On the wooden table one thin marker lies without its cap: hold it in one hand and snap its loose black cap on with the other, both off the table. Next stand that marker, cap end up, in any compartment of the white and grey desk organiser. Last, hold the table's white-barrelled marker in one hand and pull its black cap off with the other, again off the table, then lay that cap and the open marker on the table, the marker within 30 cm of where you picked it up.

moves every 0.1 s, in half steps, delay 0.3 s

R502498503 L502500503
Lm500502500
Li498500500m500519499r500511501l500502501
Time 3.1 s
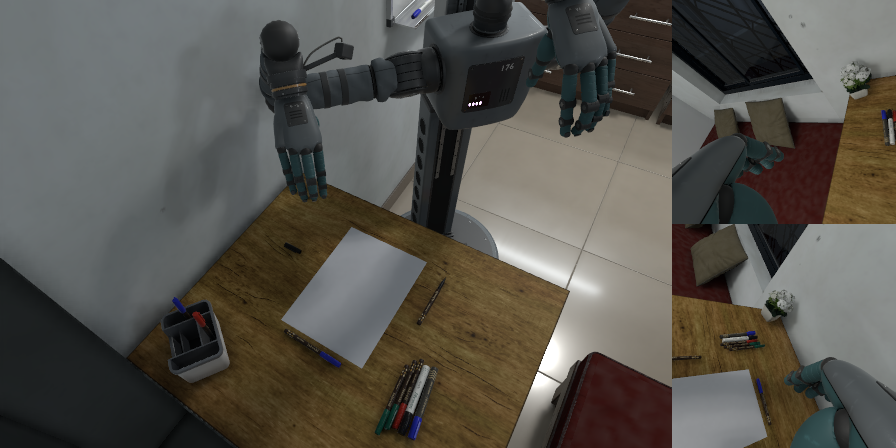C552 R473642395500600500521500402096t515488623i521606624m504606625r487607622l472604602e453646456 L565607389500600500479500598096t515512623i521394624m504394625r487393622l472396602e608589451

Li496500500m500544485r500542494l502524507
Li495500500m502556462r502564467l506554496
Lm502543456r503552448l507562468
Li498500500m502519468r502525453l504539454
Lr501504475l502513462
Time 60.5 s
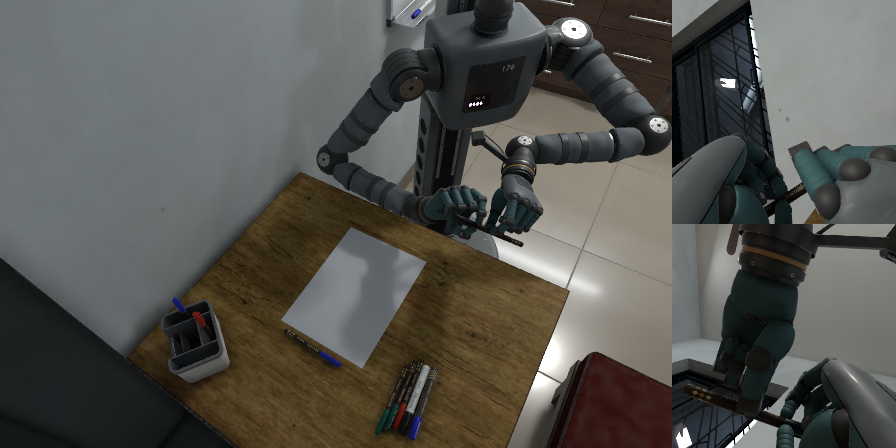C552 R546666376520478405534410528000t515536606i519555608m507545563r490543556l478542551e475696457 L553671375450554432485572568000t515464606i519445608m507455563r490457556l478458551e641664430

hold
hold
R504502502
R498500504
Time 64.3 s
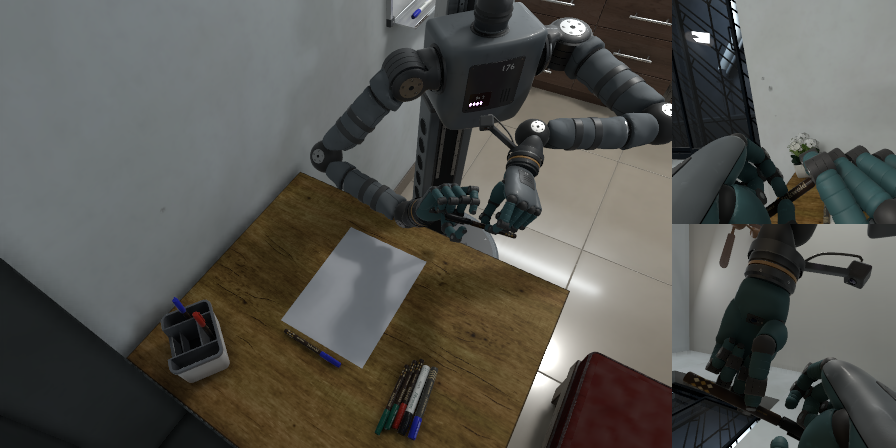C552 R542664378523468408534415539016t517525606i517569608m507544574r490540566l478539559e471691456 L550670377445572458494547588000t519464606i519446608m507455563r490457556l478458551e642652429

R490494507488494501500 L499496506533508499500
R492494506490492499500 L499496506533508499500
R491492504489492502500 L497496507533510499500
R491492504489492502500 L497496507533510499500
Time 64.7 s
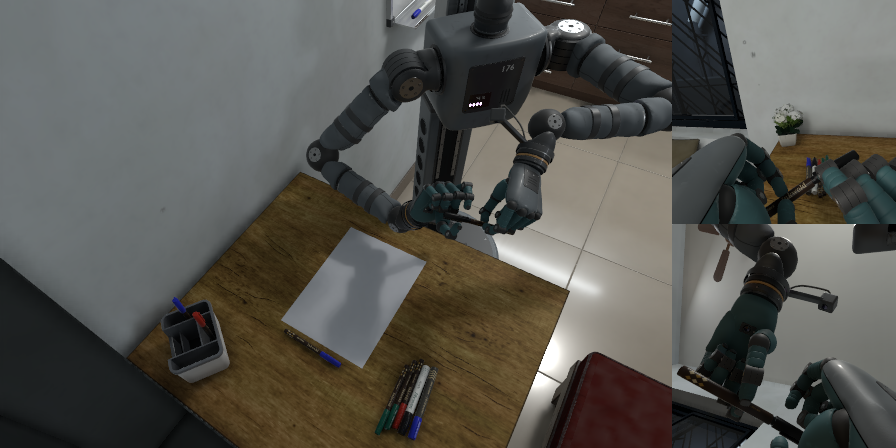C552 R539662379527460412534419547016t517525606i517569608m507544574r490540566l478539559e470689454 L550670379444581481501524597000t519464607i519446608m507455563r490457556l478458551e642644428

R492492506490492499500 L497496507534510501500
R492492506488492501500 L498496508534510501500
R492492506488494501500 L498496508532510501500e480492492
R492492506490494499500 L497498507532510501500
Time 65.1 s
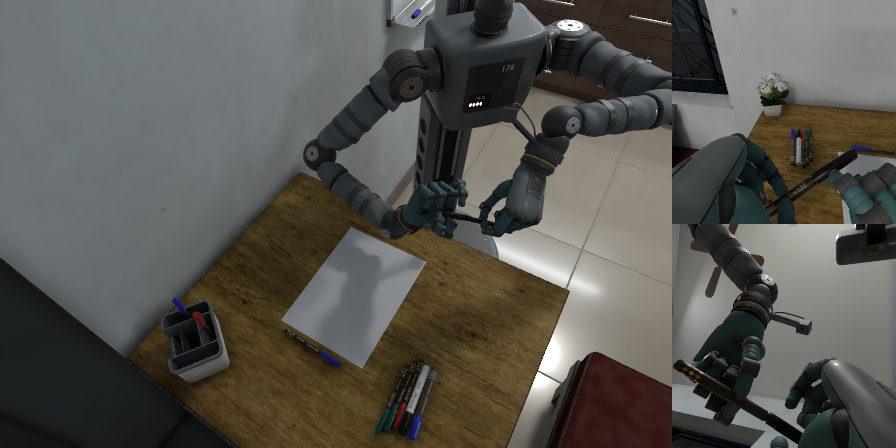C552 R537661380532453418531423556016t517525606i517569608m507544574r490540566l478539559e468687452 L549669380444583506508498600000t519464607i519446608m507455563r490457556l478458551e640640427

R492494506491492501500 L497498507533510502500
R491494504489492502500 L497498507533508502500
R491492504488492501500 L500496507532508501500
R492492506490492499500 L498496508532510501500
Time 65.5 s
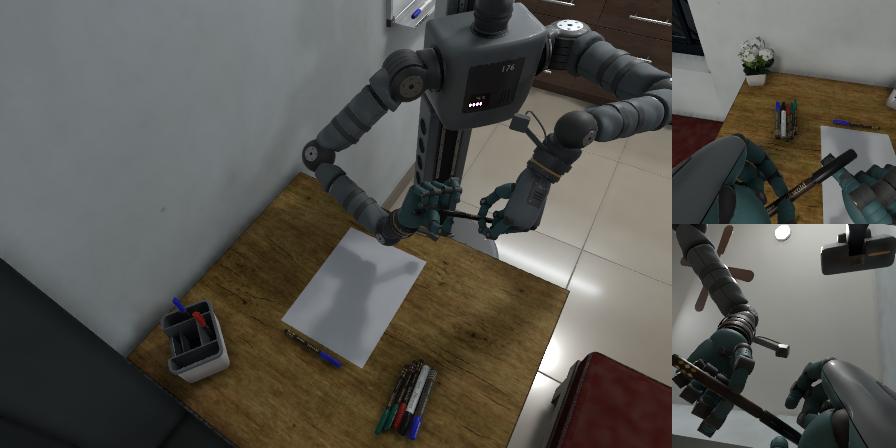C552 R535659381537447424528428563016t517525606i517569608m507544574r490540566l478539559e468685450 L548668382445577531516473595000t519464607i519446608m507455563r490457556l478458551e635640425

R492492506491494501500 L498498508530510502500
R493492504491494501500 L497498507526508502500
R495494503493494500500e503494486 L499498506523506502500
R498496504494496499500 L501498504516504502500
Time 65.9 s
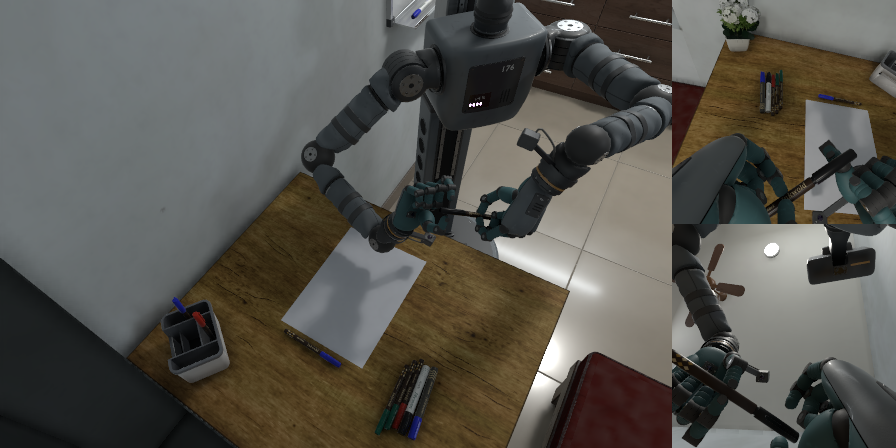C552 R533657382542441431524434571016t517525606i517569608m507544574r490540566l478539559e468684448 L547667384447565555523449583000t519464607i519446608m507455563r490457556l478458551e628641423

L501500504506502501500
hold
hold
hold
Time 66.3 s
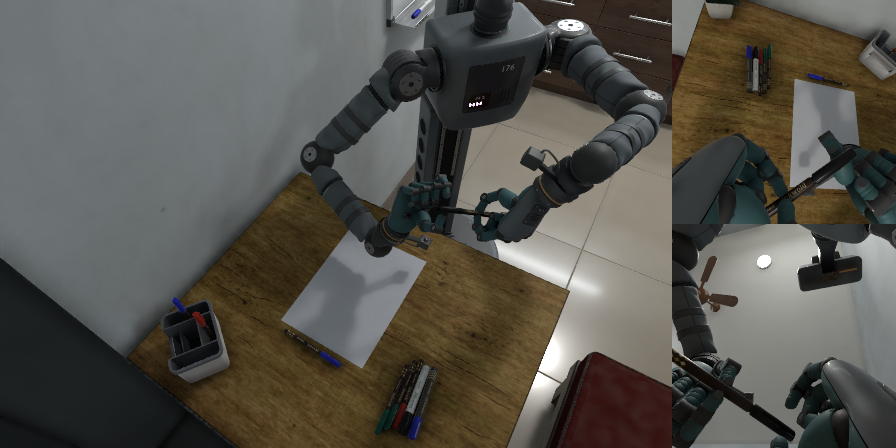C552 R532657382544438435522437574016t517525606i517569608m507544574r490540566l478539559e468683446 L547667385449557564527440575000t519464607i519446608m507455563r490457556l478458551e623642422

R499498498503494501500t500505500i500495500e497488488
R496498493506488501500e495480482
R498498494504490502500i500495500
Ri500495500 L502498503
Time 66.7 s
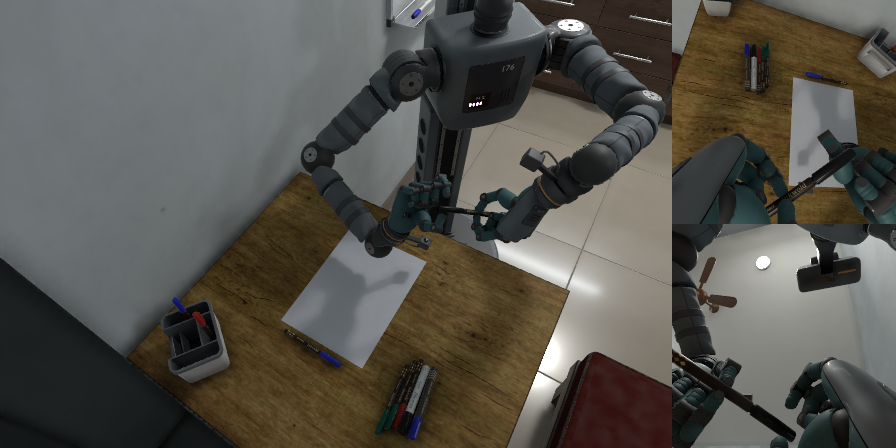C552 R532656382546439435519436574013t517527606i517567608m507544574r490540566l478539559e468682445 L547667385449557564527440575000t519464607i519446608m507455563r490457556l478458551e623642422

Ri500495500
Rt500501500i500495500
Rt500503500i500495500
Rt500504500i500495500
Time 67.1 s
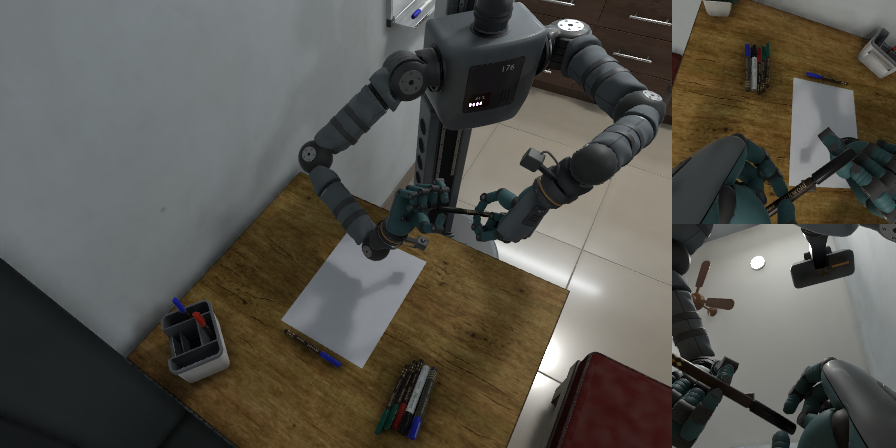C552 R532656381549441436517435574007t517530606i518561608m507544574r490540566l478539559e467680444 L547667385449557564527440575000t519464607i519446608m507455563r490457556l478458551e623641422

Rt501504500i501495500
Rt501504500i501495500 L502500503
Rt501502498i501496498
Rt501509494i502491493m500500497r500501498l501500498
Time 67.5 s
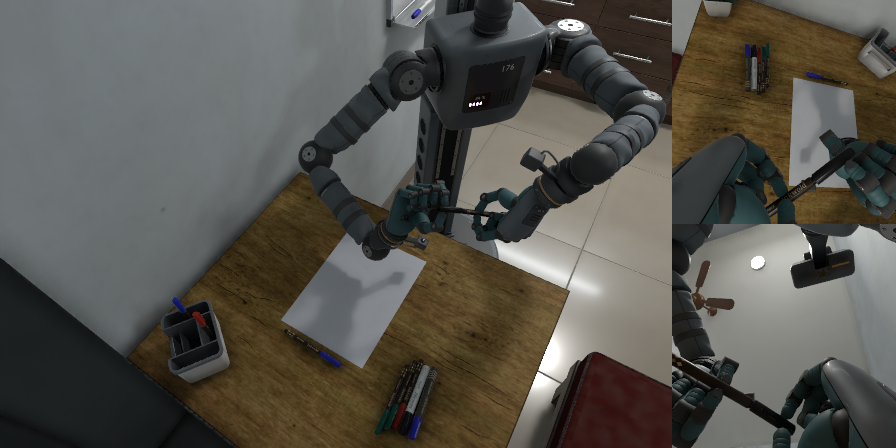C552 R532656381549441436517435574001t517533607i518556608m507544574r490540566l478539559e467680444 L547667385449557564527440575000t519464607i519446608m507455563r490457556l478458551e623641422

Rt501516490i503485488r500500497
Rt502517490i503485489m500500497l501500497
R502500503t502518489i503482488m500500497r500500497
R505500504m500500497r500500497l500500498
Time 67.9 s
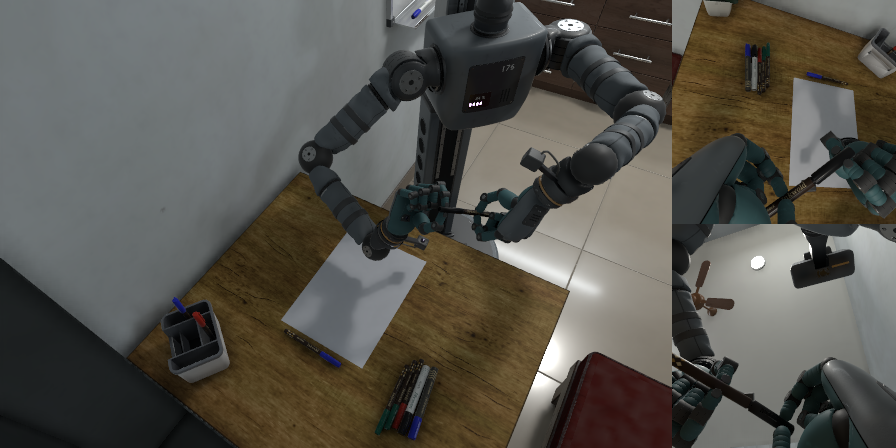C552 R532656381549440436517435574000t518534606i519555608m507544572r490540564l479539557e467680444 L547667385449557564527440575000t519464607i519445608m507455563r490457556l478458551e623641422

R508502504m500500497r500500497l500500498
R512502504t502518489m500500497r500500497l500501498
R515504504
R516506506m500500497r500501497l500501498
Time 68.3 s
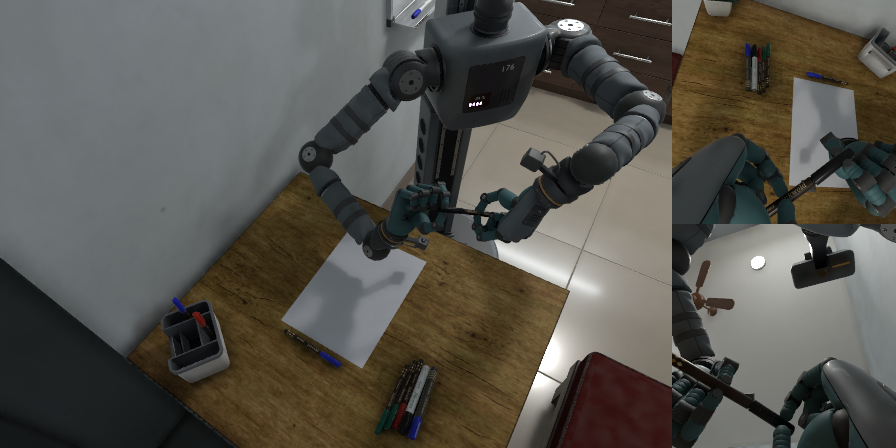C552 R532657381548440436518435574000t518535606i519555608m507544569r490540561l479540555e468681444 L547667385449557564527440575000t518464607i519446608m507455563r490457556l478458551e623642422

R514506507
R513506506m500500497l500501498
R512504504t504517490m500501498r499501499
hold
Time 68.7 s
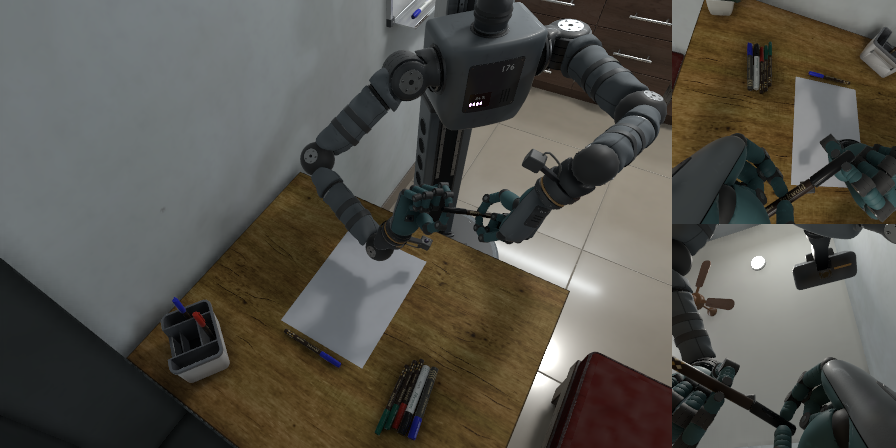C552 R534657381548440436517435574000t516535606i519555608m507544565r490541558l479541552e468682443 L548667385449557564526440575000t517464607i519445608m507455563r490457556l478458551e624642422

R509504503
Rm500500499r500501499
hold
R511504505
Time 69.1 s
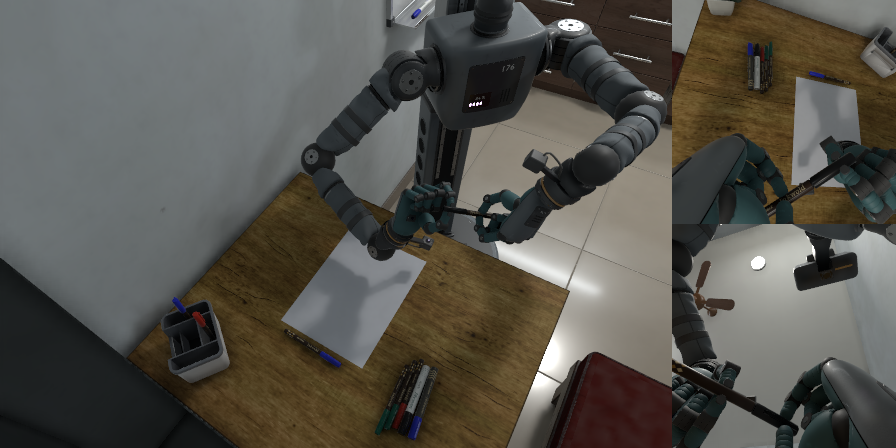C552 R534657381548440436517435574000t516536606i519555608m507545563r490542557l478542552e469682443 L548668385449557564526440575000t516464607i519445608m507455563r490457556l478458551e624642422

R515506504
R515508504
hold
R512506504
hold
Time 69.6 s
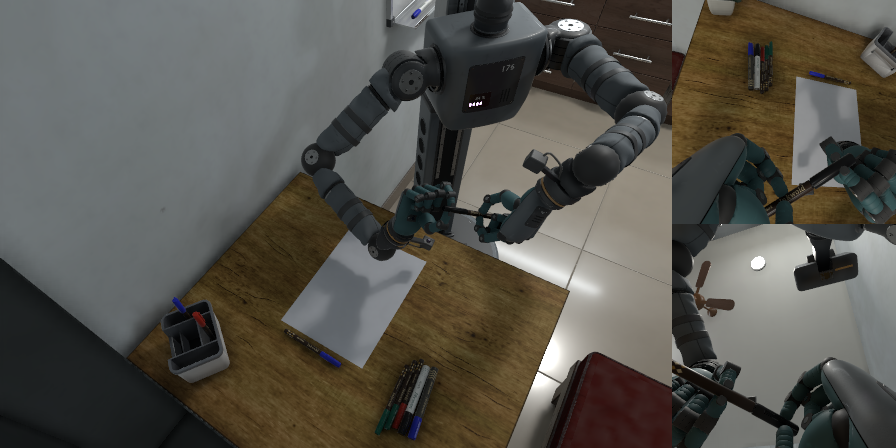C552 R535657381548440436517435574000t516536606i519555608m507545562r490542556l478542551e469682443 L548668385449558564526440575000t516464607i519445608m507455563r490457556l478458551e624642422

hold
R505504504
R499500503
R494496502
